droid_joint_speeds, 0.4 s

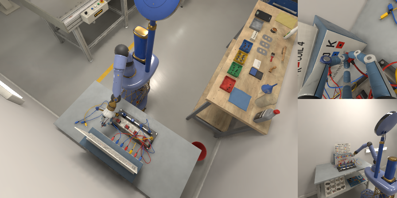R joints -32 22 -8 114 -99 18 -61, 623 176 203, 77 -1 -63, -63 1 -77, 4, tips 0 -5 143, 12 4 145, -12 5 145. Torso joints 558. Base. Camera 665 532 1315, -35 -15 -92, -54 84 7

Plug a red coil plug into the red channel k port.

[0.03, 0.08, -0.01, -0.11, 0.01, -0.05, -0.04, 0.89, 0.000, -0.003, 0.003, 0.000, 0.000, 0.000, 0.000, 0.000, 0.000, 0.000, 0.000, 0.000, 0.000]
